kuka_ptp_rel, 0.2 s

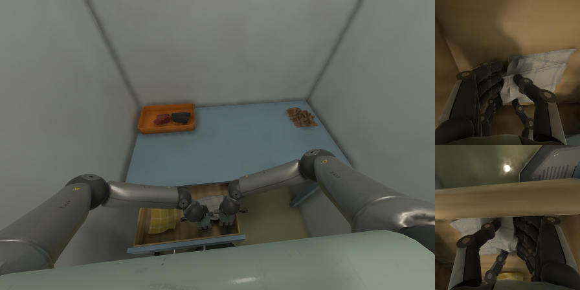R joints 54 21 -117 91 -42 -36 -28, 331 -61 711, 7 8 -99, -100 0 -7, 24, tips 0 -22 145, 23 20 146, 0 20 146, -23 20 146. L joints 51 22 -114 92 -35 -37 -34, 324 27 712, 9 -18 -98, 100 1 9, 20, tips 0 20 145, 23 -18 146, 0 -18 146, -23 -18 146. Torso joints 871. Base. Head -6 53. Camera 129 -7 1589, 60 -6 -80, -10 -100 0

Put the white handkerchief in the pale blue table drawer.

R: PTP_REL {A1 -0.20, A2 0.13, A3 0.23, A4 -0.09, A5 -0.73, A6 1.79, A7 -0.20}
R: GRIP(31.7)
R: SET_thumb({thumb_x 0.0, thumb_y -3.8, thumb_z 0.0})
R: SET_index({index_x 0.0, index_y 3.5, index_z 0.0})
R: SET_middle({middle_x 0.0, middle_y 3.5, middle_z 0.0})
R: SET_ring({ring_x 0.0, ring_y 4.0, ring_z 0.0})
L: PTP_REL {A1 -0.14, A2 -0.06, A3 0.58, A4 -0.18, A5 -1.84, A6 1.84, A7 0.60}
L: GRIP(27.2)
L: SET_thumb({thumb_x 0.0, thumb_y 4.7, thumb_z 0.0})
L: SET_index({index_x 0.0, index_y -4.5, index_z 0.0})
L: SET_middle({middle_x 0.0, middle_y -4.9, middle_z 0.0})
L: SET_ring({ring_x 0.0, ring_y -4.0, ring_z 0.0})
